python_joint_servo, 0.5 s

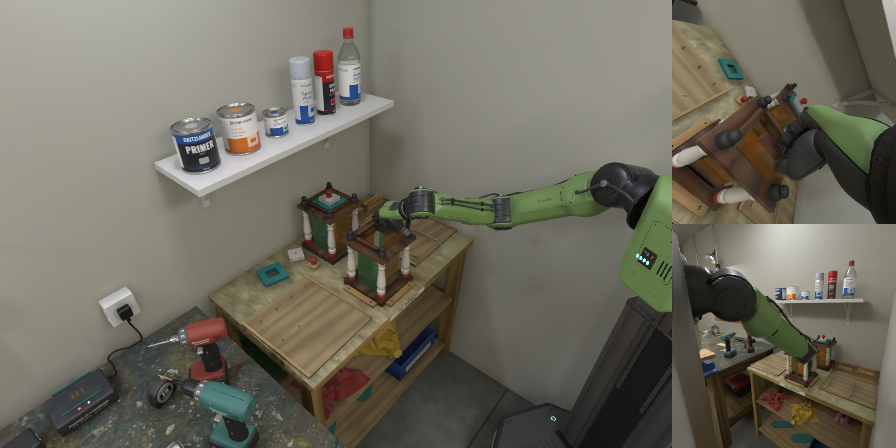R joints 18 47 98 -102 37, 461 -549 274, -26 -31 -91, 58 -81 10, 8, tips 16 35 124, 24 58 125, 6 58 126, -11 41 56. Torso joints 779. Base. Camera 877 442 1067, -18 -79 -58, -96 26 -5
arm.servo_j([0.321, 0.822, 1.705, -1.782, 0.653])
arm.gripper.move(0.008)
arm.move_thumb(0.016, 0.035, 0.124)
arm.move_index(0.024, 0.058, 0.125)
arm.move_middle(0.006, 0.058, 0.126)
arm.move_ring(-0.011, 0.041, 0.056)
torso.move(0.779)
base.move(0.000, 0.000, 0.000)

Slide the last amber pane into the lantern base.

arm.servo_j([0.328, 0.824, 1.703, -1.786, 0.649])
arm.gripper.move(0.000)
arm.move_thumb(0.017, 0.046, 0.121)
arm.move_index(0.023, 0.054, 0.124)
arm.move_middle(0.006, 0.052, 0.124)
arm.move_ring(-0.011, 0.042, 0.056)
torso.move(0.767)
